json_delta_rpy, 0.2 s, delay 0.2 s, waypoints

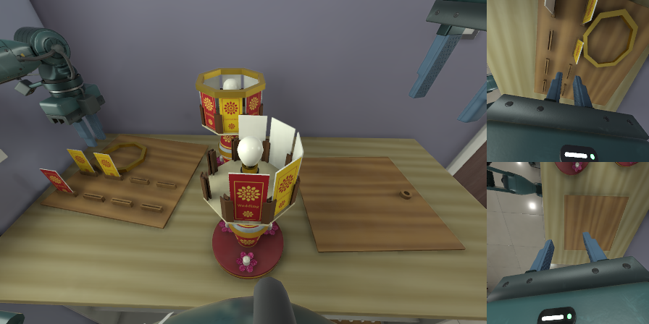R 382 -211 373, 0 0 -100, 93 37 0, 56. L 504 431 180, 0 0 -100, 100 -7 0, 22. Base. Head 6 41. Camera 113 9 482, 75 8 -66, 11 -99 0

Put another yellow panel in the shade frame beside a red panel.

{"right": {"position": {"x": 0.3, "y": -0.7, "z": -0.3}}, "left": {"position": {"x": 20.6, "y": 34.3, "z": -42.5}, "rotation": {"roll": 0.2, "pitch": -0.4, "yaw": -0.4}}, "base": {"forward": 0.0, "left": 0.2, "turn_left": 0.0}, "head": {"pan": -0.1, "tilt": 0.0}}
